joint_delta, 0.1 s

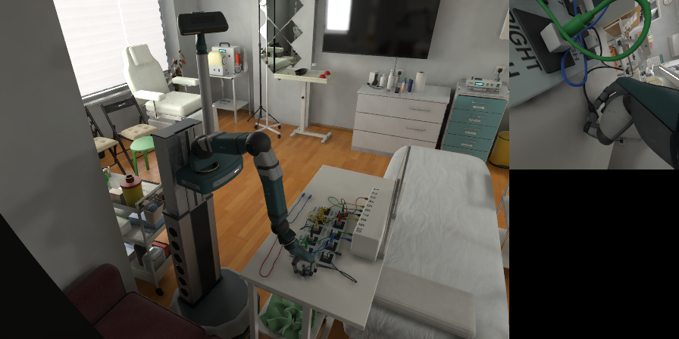R joints 6 65 103 -31 -34, 620 -65 848, 14 -35 -93, 94 35 0, 2, tips 17 34 106, 18 59 107, 6 44 70. Torso joints 796. Base. Camera 1026 -962 1915, -51 71 -49, 82 57 -3

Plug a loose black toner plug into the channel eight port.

R492517521401364499t500501500i500499500m500500502 B500500500
